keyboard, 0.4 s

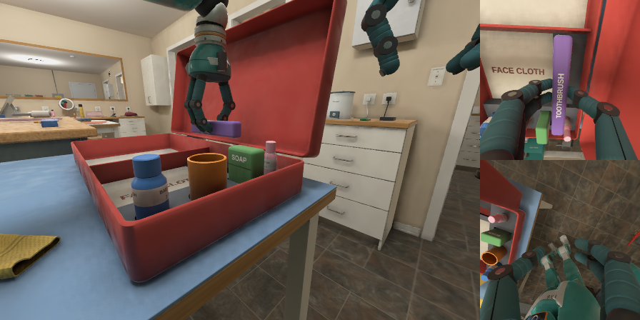R 199 -53 224, 0 100 0, 93 0 -37, 46, tips 0 -32 145, 12 31 146, -12 31 146. L -58 32 413, -1 100 -1, 73 1 68, 17, tips 0 17 145, 12 -17 147, -12 -17 146. Base. Head -8 15. Camera 146, 0 26 97, 100 0 0

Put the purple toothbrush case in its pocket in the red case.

L> d5 f37 w6 x15
